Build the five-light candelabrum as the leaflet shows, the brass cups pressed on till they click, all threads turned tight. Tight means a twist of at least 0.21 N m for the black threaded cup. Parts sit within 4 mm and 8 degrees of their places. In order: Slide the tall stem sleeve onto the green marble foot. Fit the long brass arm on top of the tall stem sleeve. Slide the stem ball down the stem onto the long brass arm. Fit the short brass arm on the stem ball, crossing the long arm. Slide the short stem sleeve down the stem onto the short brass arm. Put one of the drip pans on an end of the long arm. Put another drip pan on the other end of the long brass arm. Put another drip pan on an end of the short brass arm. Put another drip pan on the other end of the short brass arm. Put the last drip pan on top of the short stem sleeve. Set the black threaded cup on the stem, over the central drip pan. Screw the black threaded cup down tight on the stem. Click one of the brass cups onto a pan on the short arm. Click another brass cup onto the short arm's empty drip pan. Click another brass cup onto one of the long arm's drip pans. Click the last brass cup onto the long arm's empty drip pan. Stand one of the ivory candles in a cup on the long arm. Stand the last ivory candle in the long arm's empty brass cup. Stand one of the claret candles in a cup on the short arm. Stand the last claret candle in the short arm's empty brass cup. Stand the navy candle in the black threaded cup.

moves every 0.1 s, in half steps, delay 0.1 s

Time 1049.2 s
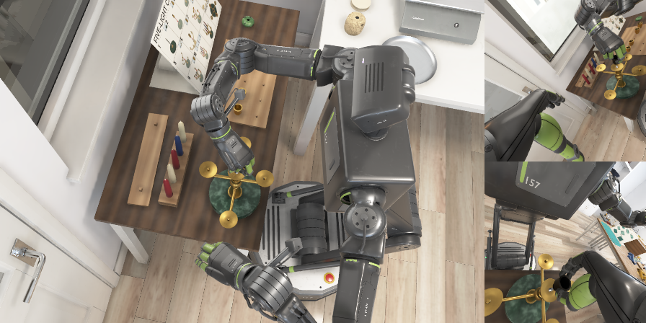C566 R512796379500600500574500432022t516528624i524565625m506566625r490543556l478542551e513777457 L505762302500600500576500434096t515512623i521394624m504394625r487393622l472396602e566762249

hold
hold
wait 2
Rt501518495m500491496
hold
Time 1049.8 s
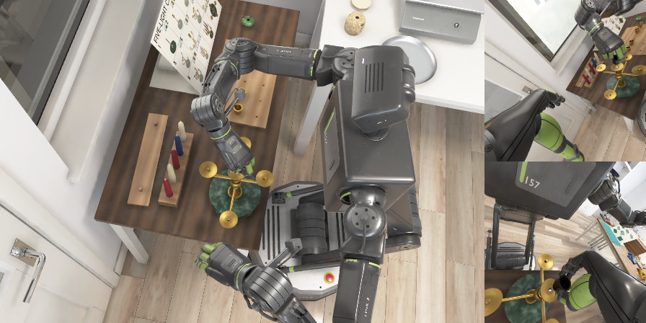C566 R512796379500600500574500432022t516528624i524565625m506566625r490543556l478542551e513777457 L505762301500600501576500435096t515512623i521394624m504394625r487393622l472396602e566762249

R500502503
R498506506498500496500
R497510508496500495500
R498512506497500498500
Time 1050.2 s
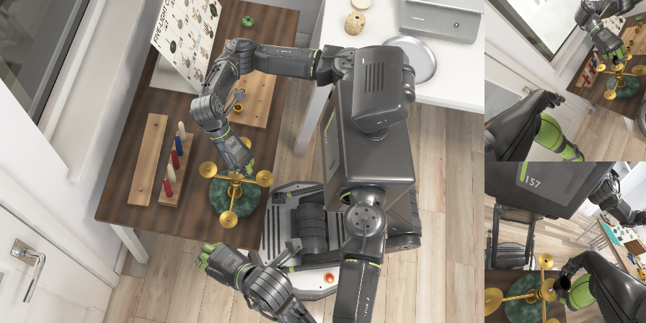C566 R512797379501600499574499432022t515528624i524564625m506566625r490543556l478542551e513778458 L505762301500600501576500435096t515512623i521394624m504394625r487393622l472396602e566762249

R499512504498500499500
R502510504
R503510502
R502512501
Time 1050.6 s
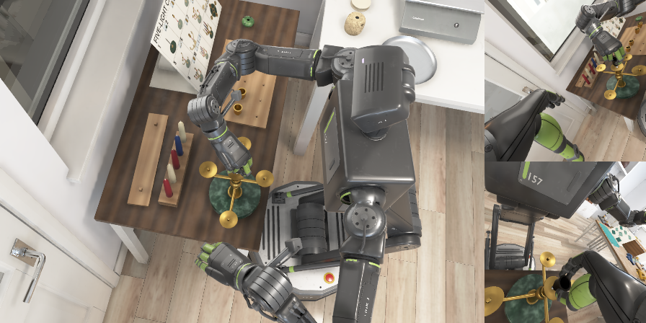C566 R511801380503600498573496432022t515528624i524564625m506566625r490543556l478542551e514781459 L505762301500600501576500435096t515512623i521394624m504394625r487393622l472396602e566762249

R502512501
R502508501
R503506502
hold
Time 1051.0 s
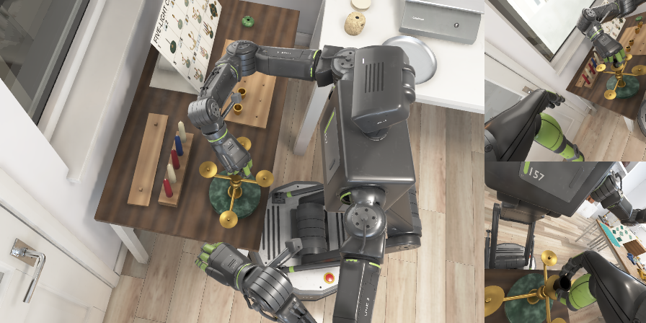C566 R511803379503600498573496432022t515528624i524565625m506566625r490543556l478542551e514782459 L505762301500600501576500435096t515512623i521394624m504394625r487393622l472396602e566762249

hold
R502498501502500504500
R503498500505508506500t500517495m500491497
R502500501504546505500
